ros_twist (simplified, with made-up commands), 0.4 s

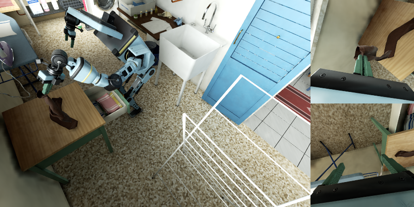R 406 -316 962, 41 0 -91, 0 100 0, 110. L 717 315 1128, 64 1 -77, -73 -31 -61, 2. Base. Camera 645 1052 1806, -43 -40 -81, -77 62 10

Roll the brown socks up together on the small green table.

right_twist: {linear: {x: 0.000, y: 0.000, z: 0.000}, angular: {x: 0.00, y: 0.00, z: 0.00}}
right_gripper: {position: 0.110}
left_twist: {linear: {x: -0.002, y: 0.005, z: -0.005}, angular: {x: 0.29, y: 0.00, z: -0.36}}
left_gripper: {position: 0.003}
cmd_vel: {linear: {x: 0.000, y: 0.000}, angular: {z: 0.000}}
